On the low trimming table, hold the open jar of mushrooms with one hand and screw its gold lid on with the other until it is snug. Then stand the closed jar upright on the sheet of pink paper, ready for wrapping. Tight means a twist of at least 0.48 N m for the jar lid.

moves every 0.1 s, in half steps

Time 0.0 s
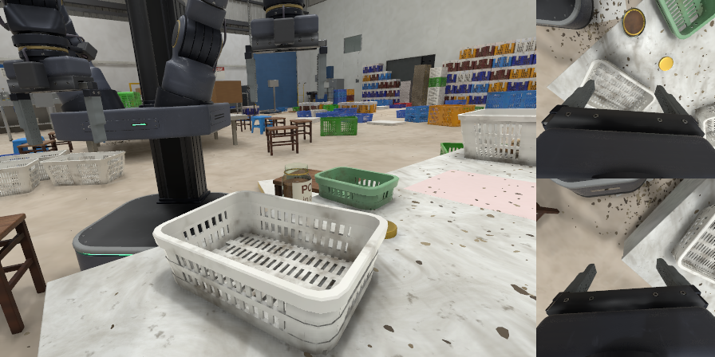C516 R412515369500600500599500490110e377404414 L507503383500600500599500490110e490390437

R498498501 L498498501
R498502501 L498502501
R500514500e500516500 L498514501e502516499
R498530501e500532500 L498528501e500532500
R498544501e500546500 L498542501e500544500
R498552501e502550496 L500550500e501548494
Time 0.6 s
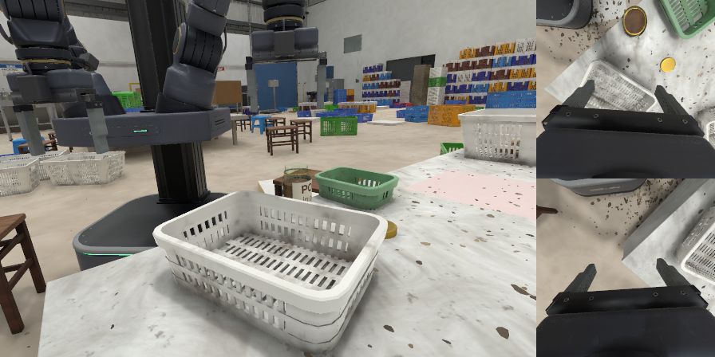C516 R412521369500600500599500490110e377409414 L507509382500600500599500490110e490396436

R501552502e502550496 L500552503e502548493
R500548503e503548498 L498548501e502546496
R498542501e500544500 L498542501e502544499
R498540501e500544500 L498540501e500544500
R500540500e500542500 L498538501e500542500
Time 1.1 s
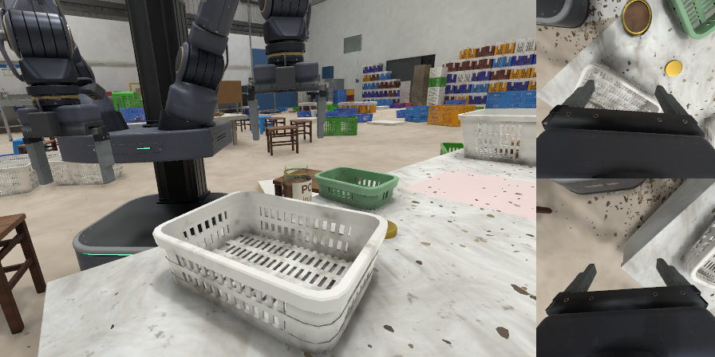C516 R412534369500600500599500490110e377421413 L507522383500600500599500490110e491407436

R498540501e500542500 L498540501e500542500
R498542501e500544500 L500540503e500544500
R498540501e498544501 L500540503e500544500
R500532500e498538504 L500532500e498540504
R500518500e496528505 L500520500e498530507
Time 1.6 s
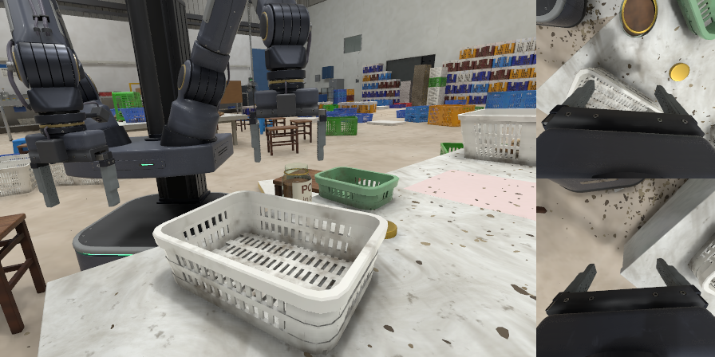C516 R412545368500600500599500490110e377432414 L507532383500600500599500490110e490418436

hold
L498498501
hold
L498500501
hold
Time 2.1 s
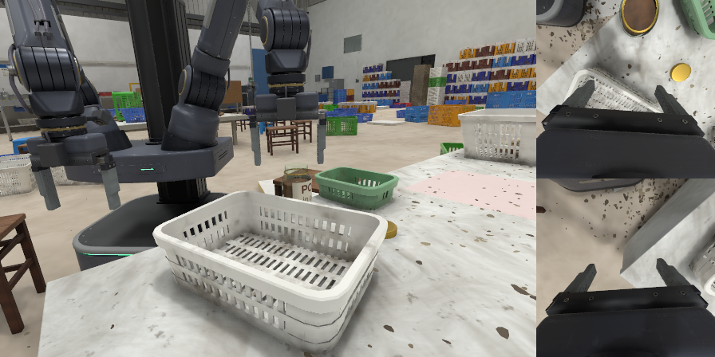C516 R412545368500600500599500490110e377434414 L507533383500600500599500490110e490420437

R508496507499504496500 L503498500500494500500
R529490516499514486500 L508496501500482500500
R556480528499526476500 L516494501502468499500
R582472539500538467500 L522492499503454500500
R598468547504546459500 L527490500503444500496
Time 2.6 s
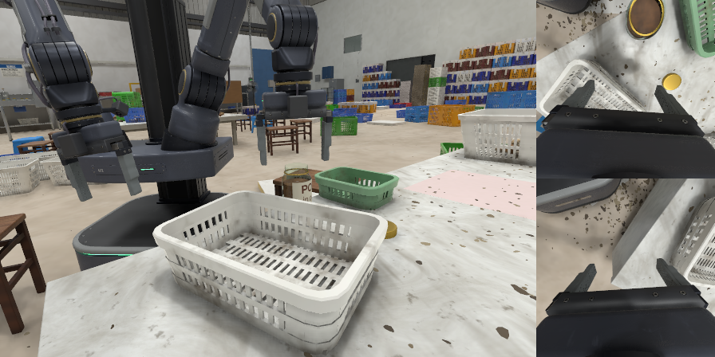C516 R425541375518598498594482470110e376431417 L511532382499600502599500516110e490420436

R604464549508548454500 L529490498503438500500
R603462550511548454500 L529490498503440500495
R604460549515546454500 L529490498503440500500
R602462549518544454500 L529490498501440502500
R602462549521542452500 L528490497501440502500
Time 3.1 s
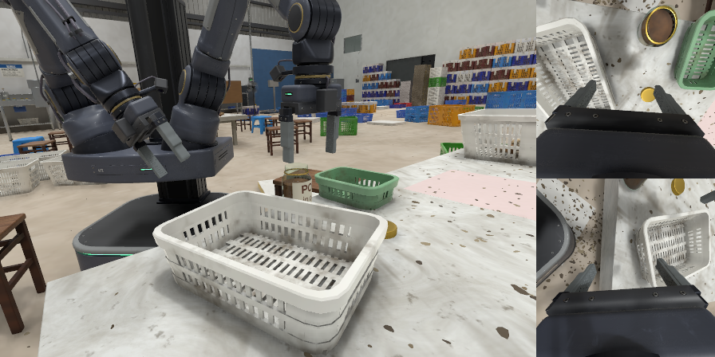C516 R452532387554584494560457432110e372428419 L518530382497600503576500565105e491421434

R602462549524538452500 L529490498501442502500
R602464549527536452500 L529490498501442502500
R604468552531534452500 L529490498501440502496
R605476553533532450500 L528492497502440503500
R601486551536528451500 L528492497502440503500
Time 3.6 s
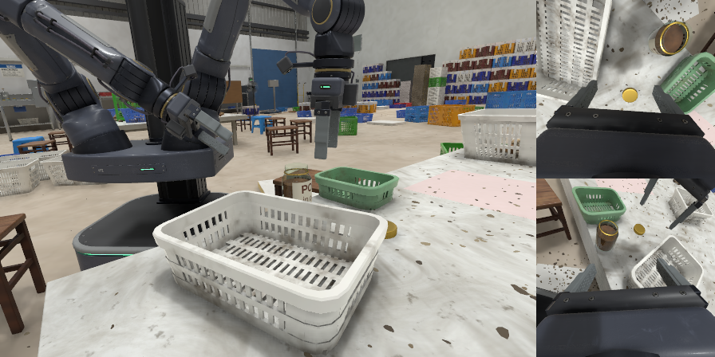C516 R479525400582557492517462409110e367442404 L526528381493600502533500594101e491423431

R600494550537524450500e503698398 L528494497500440503500
R596502545538522451500e522712426 L529494498500442503497
R591516544538518451500e540716460 L528494497500444503500
R580526540536514455500e539706488 L530496497500442503500e505506494
R560528533528508464500e529680508 L530496497500440503500e508510491
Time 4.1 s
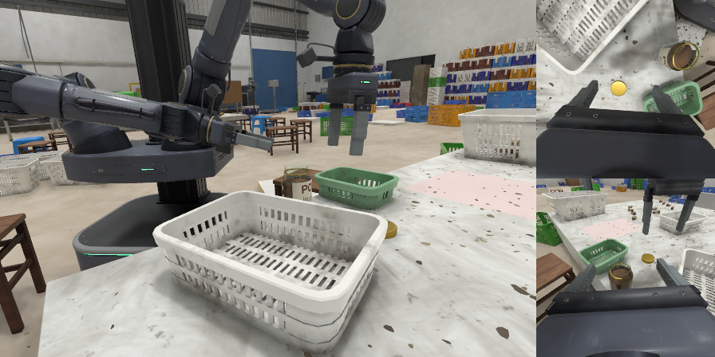C516 R502528411596525490492493401110e373491388 L533527380491600498481500598098e493425428

R538522521519506476500e515638516 L530498497500438503500
R517512510509502486500e504574512 L529500496498440501500
Re502528506 L529502496498440501496
L529504496497442502500
L529508496497440502495
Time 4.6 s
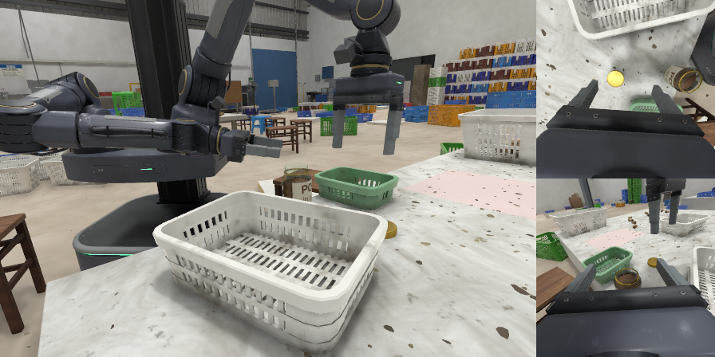C516 R505530412598517490490500401110e375509390 L541528378491599492433500574098e495427426

L530510497497440502500
L528512497498442501500
L526516498498440501500
L522518496497440500497
L520522497496440501500
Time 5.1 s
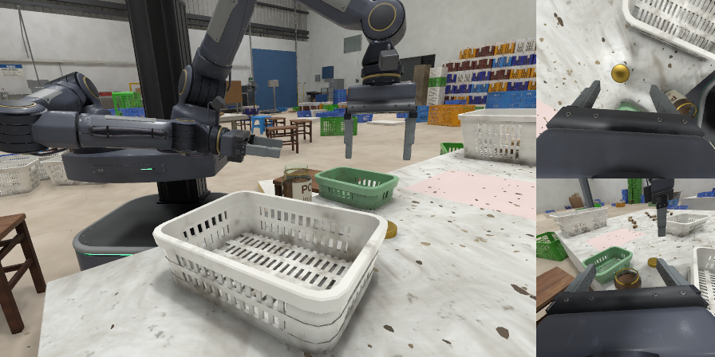C516 R505531413598517490490500400110e375509390 L548532377496599486405500530090e496430422

L516524498496440501500
L516524501497442500500
L510522500497448500500
L507518500497458500500
L504512499499472498497
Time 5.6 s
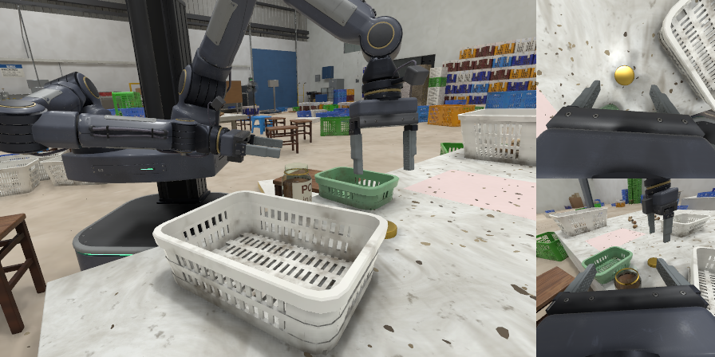C516 R505531412598517490490500400110e375509390 L552538377502598483401500485090e496433418

L500504500499488498497
L498500501500496500497
L500496503500500500497
hold
hold
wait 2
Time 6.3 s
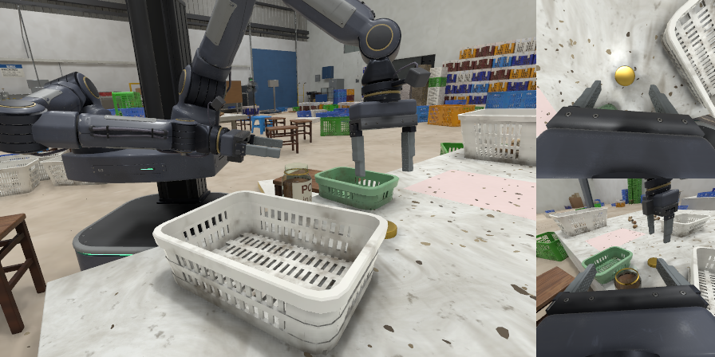C516 R505531413598517490490500400110e375509390 L552539377503599483402500482087e495433417

hold
R497498502 L498496501
hold
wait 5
R513518500e515508506 L498520501
R527540500e527518512 L498546501500500500497
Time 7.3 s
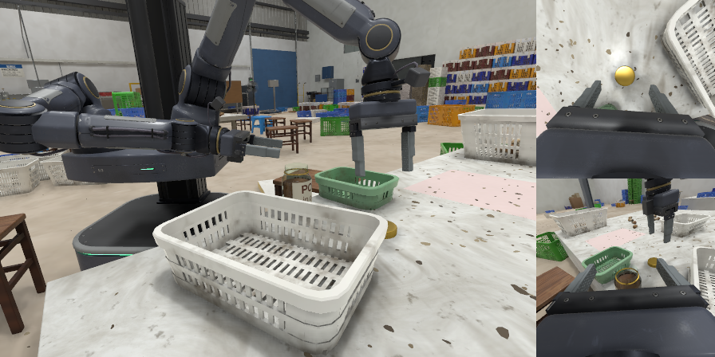C516 R506532413598517490490500400110e376509390 L551540377503598483402500482087e496433417

R542566499e541530522 L500576503
R548580497500500500496e549538528 L500592503
R550588497e554544535 L500598503
R546582498500500500489e554534535 L498588501499500498493
R534562499e548510527 L498566501
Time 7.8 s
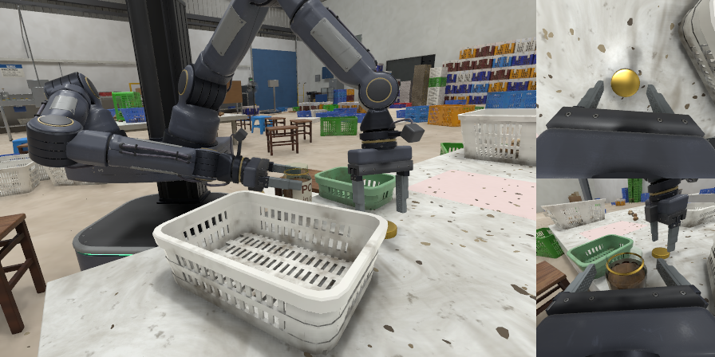C516 R517551412598517490490500400109e388518398 L551562377503599483402500482077e503445410

R522544499e539494518 L498544501
R510522497e522490509 L500522500
Re511498504
hold
R500496503500500500460 L500496500500500500460
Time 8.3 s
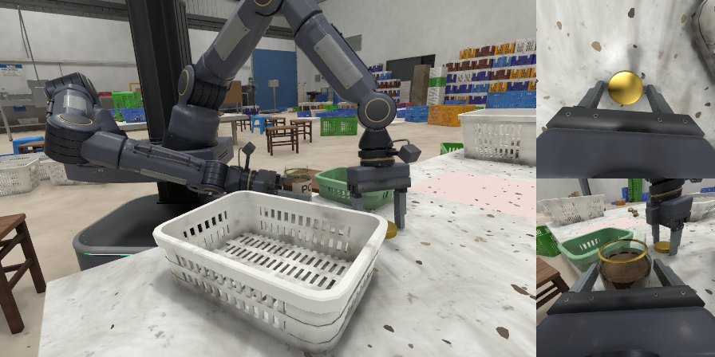C516 R521557411598517490490500400099e393517400 L552568377503598483402500482077e505449409

R500498503500500500460 L498496501500500500460
R498498501500500500460 L498498501500500500460
L498498501500500500460
R498498501500500500460 L500498500500500500490
R498498501500500500460 L500498500500500500490
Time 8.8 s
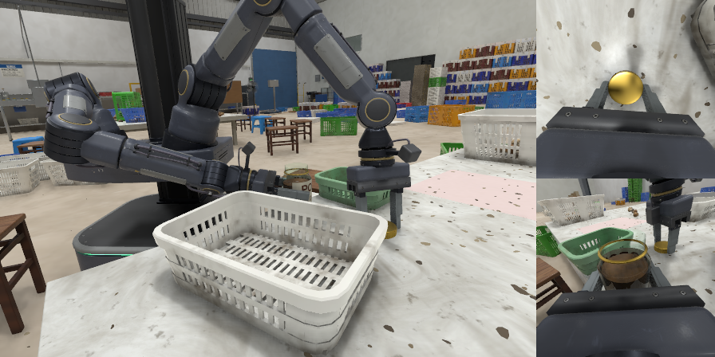C516 R520557411598517490490500400069e393517400 L551568377503599483402500482060e505449409

R500498503500500500490 L500498500500500500490
R500498500500500500490
R500498500500500500490 L498498501
hold
R498498501
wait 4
L498482501
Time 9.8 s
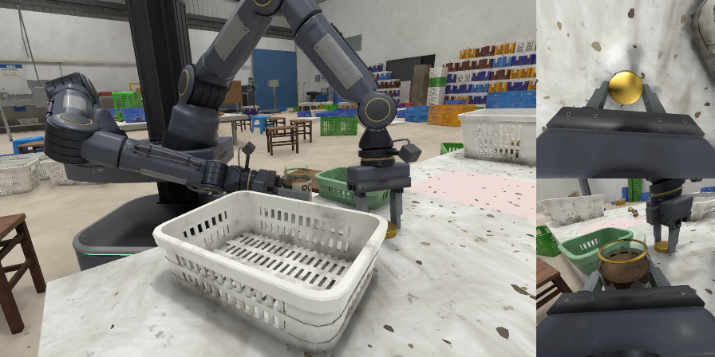C516 R520557411598517490490500400069e393517400 L551568377503599483402500482059e505449409

L498464501
L495438504
L490422510
L477408520
L464408532
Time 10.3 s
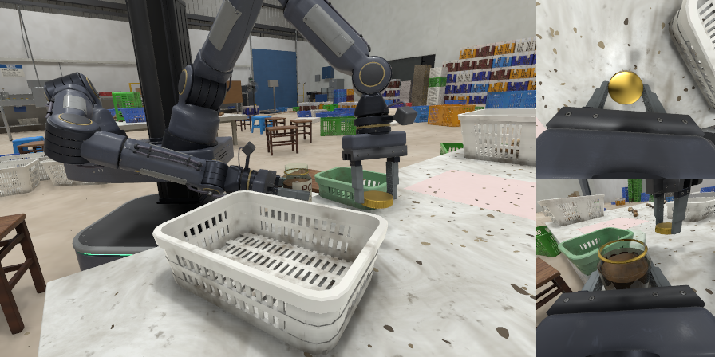C516 R520557411598517490490500400069e393517400 L548551380503598483402500482059e499438414

L448418547
L438436557
L429450566
L423458571
L421474572
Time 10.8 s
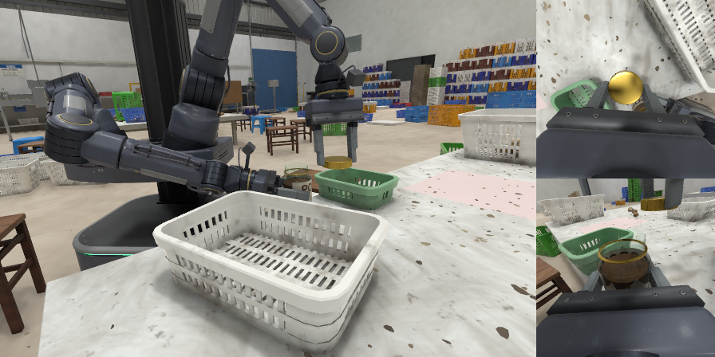C516 R520557411598517490490500400069e393517400 L531536395503598483402500482059e487420432

L420486570
L423498568
L431506562
L446508548
L464506532
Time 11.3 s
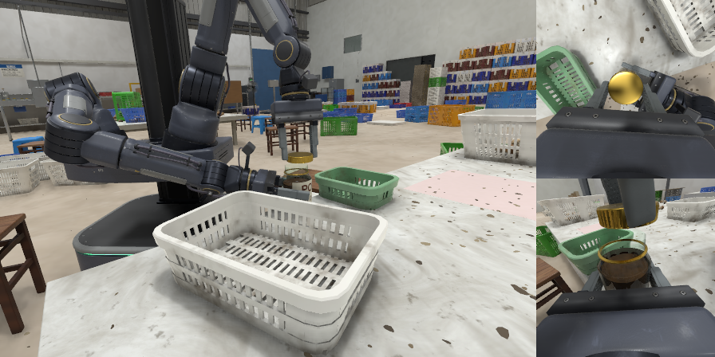C516 R520557411598517490490500400069e393517400 L514537410503598483402500482059e482414449

L480502517500500500500
hold
hold
hold
hold
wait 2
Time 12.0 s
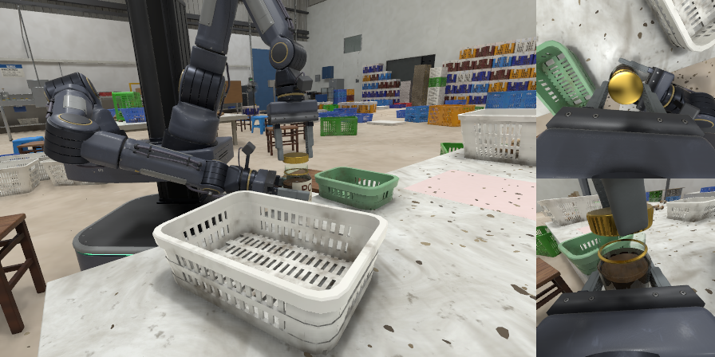C516 R520557411598517490490500400069e393517400 L513537412503599483402500482059e481413452

L501506502
L502514503
L504514505
L501510504
L500504500
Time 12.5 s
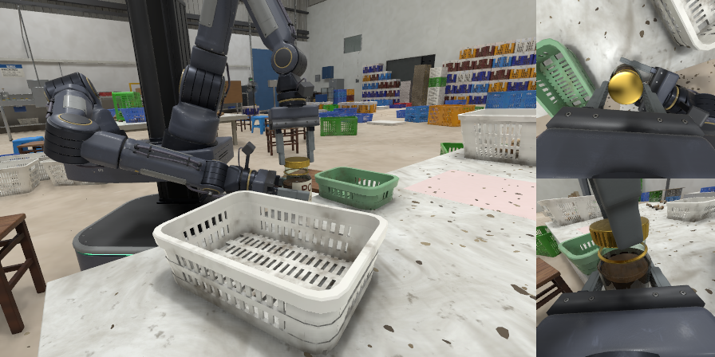C516 R520557411598517490490500400069e393517400 L514540412503599483402500482060e482414447

L498502497
L494502499
L495502504
L498502504
L504500502
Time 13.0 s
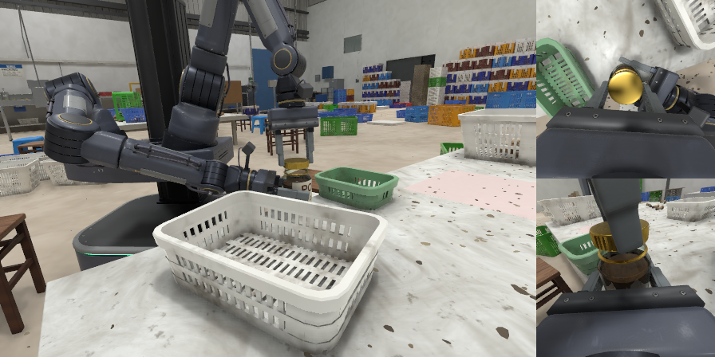C516 R520557411598517490490500400069e393517400 L513541412503599483402500482059e482414447

L503500500
L500500500
hold
hold
hold
L498502501
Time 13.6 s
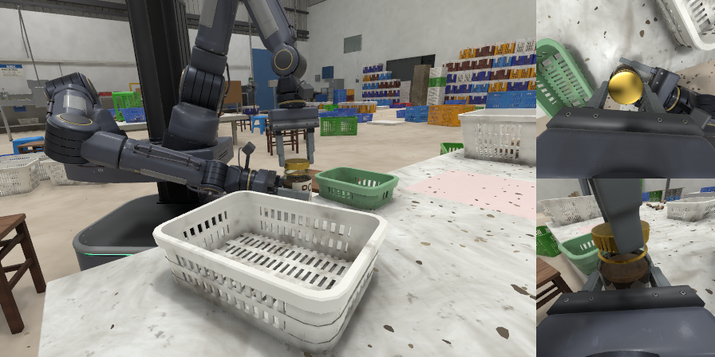C516 R520557411598517490490500400069e393517400 L514541412503599483402500482059e483414446

L498506501
L498506501
L498504501500504500500
L500502500500526500500
L498502501500556500500
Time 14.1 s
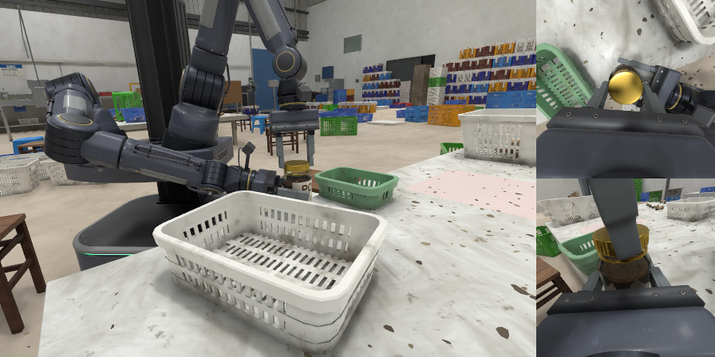C516 R520557411598517490490500400069e393517400 L513542412501599483400500493059e484415445

L498502501500584500500
L498502501500602500500
L498502501500608500500
L498502501500612500500
L498502501500612500500
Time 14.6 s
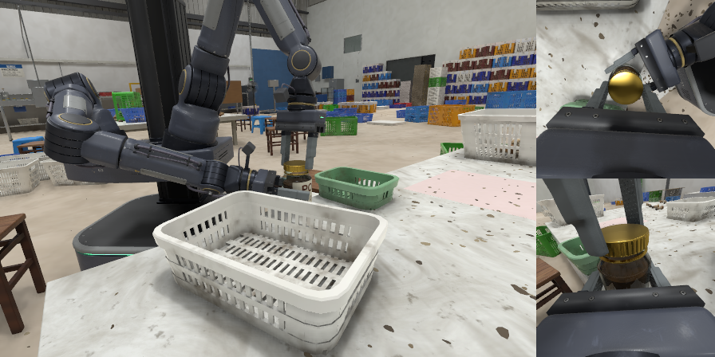C516 R520557411598517490490500400069e393517400 L513542412487598489433500574059e487417443

L498502501500612500500
L498502501500610500500
L498502501500612500500
L498502501500614500500
L498502501500612500500
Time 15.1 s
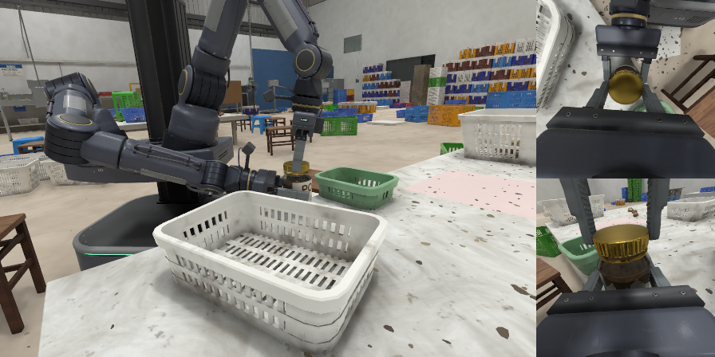C516 R520557411598517490490501400069e393517400 L513542412483598504522500597059e490419439

L500502503500612500500
L500502503500612500500
L500502503500614500500
L500502503500612500500
L500502503500612500500
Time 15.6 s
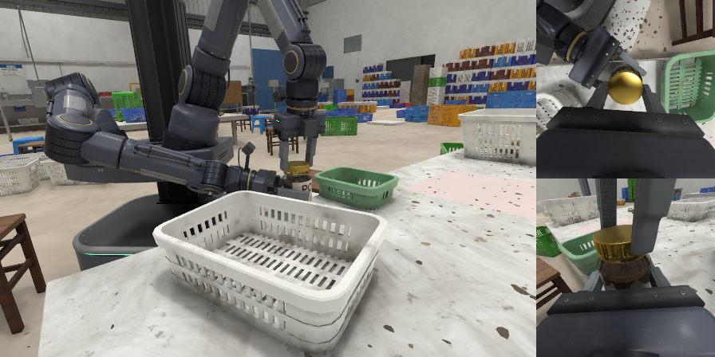C516 R520557411598517490490500400069e393517400 L513543412493598516593500537059e491420438

L500502503500610500500
L500502503500614500500
L500502503500612500500
L500502503500610500500
L501502502500612500500
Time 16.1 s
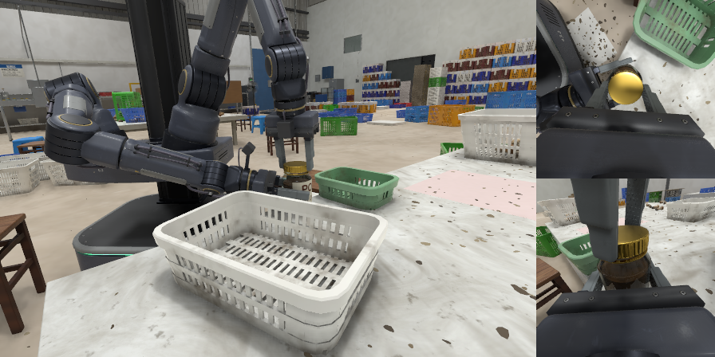C516 R520557411598517490490500400069e393517400 L513543412510599514583500444059e489419440

L501502502500612500500
L500502500500608500500
L498502501499590498500
L498500501499570498500
L500500503500544500500
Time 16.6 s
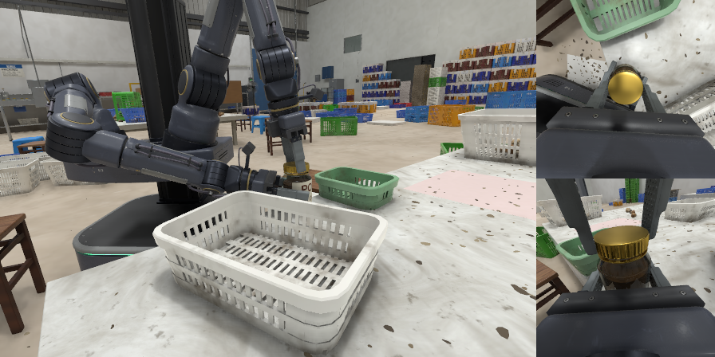C516 R520557411598517488488500401069e393517400 L513543412517598504522500403059e488417445

R500498503 L500500503500522500500
hold
R500498503500494500500
R500498503500494500523
hold
hold
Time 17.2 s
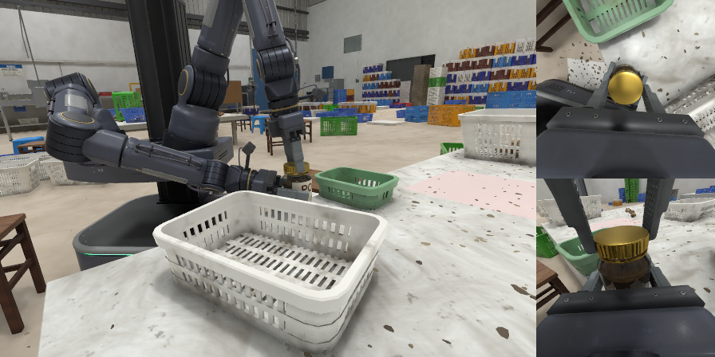C516 R520557411598517488488500401076e393516400 L513543412517599503518500402059e488417445

hold
hold
hold
R497496502500500500504
R492482503e501470492
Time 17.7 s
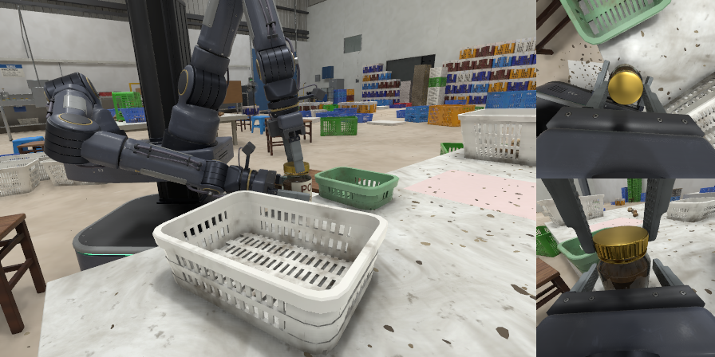C516 R520557411598517490490500401096e393517400 L513543412517598503516500401059e488417446

R485462504500500500506e502438483 L500498500
R477438502e504406479 L500484500
R472422503500500500507e497394480 L501466502
R471408504 L508438504
R472410503 L519422506
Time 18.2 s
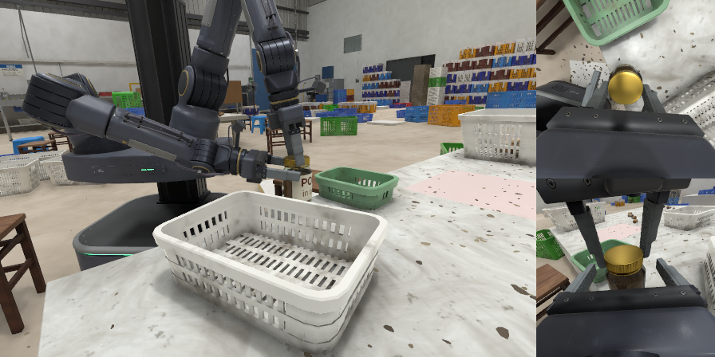C516 R515542412598517490490500401109e392495395 L514537412517599503516500401059e485415451

R474410502 L544416509499498498500
R478420504 L569430515
R481432504 L591452521
R485452504e490450503 L601476524500498500500
R493476500 L604492525
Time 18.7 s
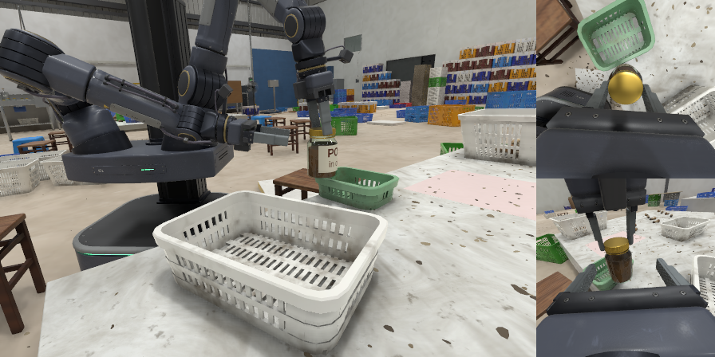C516 R509523413598517490490500401109e387478394 L532523416516599503518500402059e481413456

R498490501 L606496525500496497500
L605496526
L606494525
L606496525500498500500e554532469
L604496525500496500500
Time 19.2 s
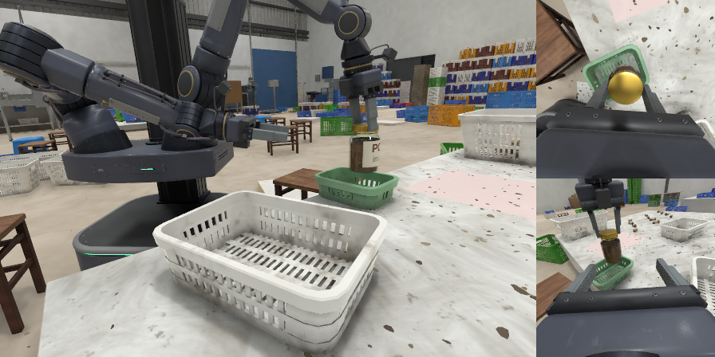C516 R509522412598517490490500401109e386476394 L560523422516599503520500402059e492419447

L606496525
L608494524500498497500
L606496525500496497500
L605494526
L606494525
